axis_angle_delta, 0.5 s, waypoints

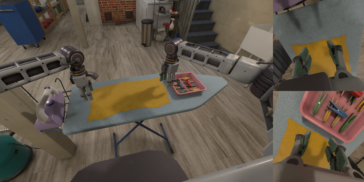R 634 -336 949, -1 0 -100, -97 -25 1, 58. L 612 148 966, 0 0 -100, 100 5 0, 63. Camera 107 -19 1448, 69 -15 -71, -22 -98 0

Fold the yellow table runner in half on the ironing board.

right position: 0.1 1.8 -0.3; rotation: -0.01 0.00 -1.00 11.8; gripper: 6.1
left position: 0.0 0.1 -1.8; rotation: -0.43 -0.90 0.08 0.4; gripper: 6.0
